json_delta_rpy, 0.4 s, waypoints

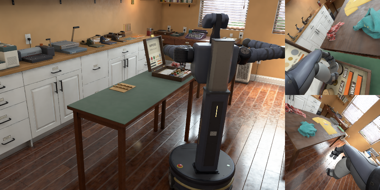R 520 -398 983, 17 -3 -98, 97 -16 18, 39, tips 15 20 124, 24 74 126, 7 74 125, -10 40 66, -21 39 59. L 719 59 856, 0 0 -100, -97 -23 0, 35, tips 16 -23 124, 24 -73 125, 6 -72 125, -10 -43 56, -22 -42 51. Base. Camera -1725 606 1510, 93 -6 -37, -5 -100 3

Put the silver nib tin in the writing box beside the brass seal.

{"right": {"position": {"x": 0.0, "y": 0.1, "z": 0.0}, "thumb": {"thumb_x": 0.1, "thumb_y": -0.1, "thumb_z": 0.0}, "index": {"index_x": 0.0, "index_y": -0.4, "index_z": 0.0}, "middle": {"middle_x": 0.0, "middle_y": -0.4, "middle_z": -0.1}, "ring": {"ring_x": -0.1, "ring_y": 0.0, "ring_z": -0.1}, "little": {"little_x": -0.1, "little_y": 0.2, "little_z": -0.6}}, "left": {"position": {"x": -0.9, "y": 0.3, "z": -5.3}, "rotation": {"roll": -0.5, "pitch": 0.0, "yaw": 0.0}, "grip": 0.21, "thumb": {"thumb_x": 0.0, "thumb_y": -13.0, "thumb_z": -3.0}, "index": {"index_x": -0.9, "index_y": 7.0, "index_z": -1.2}, "middle": {"middle_x": -0.2, "middle_y": 5.8, "middle_z": -1.3}, "ring": {"ring_x": -0.1, "ring_y": -0.2, "ring_z": -0.2}, "little": {"little_x": 0.4, "little_y": 0.0, "little_z": 0.1}}}
